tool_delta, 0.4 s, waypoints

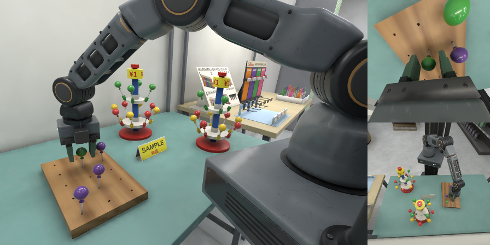R -275 290 490, -5 100 7, 82 0 57, 44. Base. Camera 365, 2 34 94, 100 -7 0

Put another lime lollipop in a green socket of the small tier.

R500500500500500500478 B500500500
